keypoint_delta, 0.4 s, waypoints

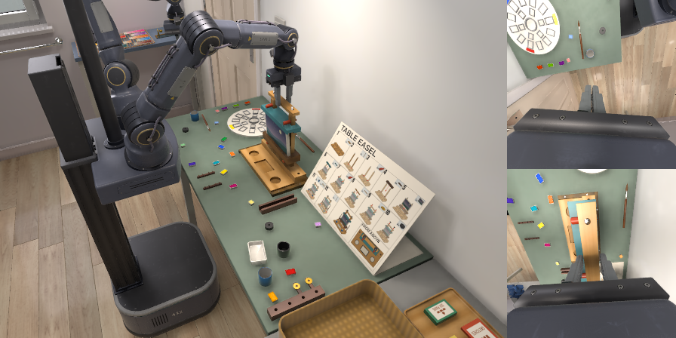R 82 631 1188, 0 100 0, 91 0 42, 31. L -332 584 1596, 1 100 0, -99 1 -16, 2. Base. Camera 911, -2 62 79, 100 4 0

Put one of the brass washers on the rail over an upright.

R500497499491500498511500505 L499500502497501495506501497 B500500500
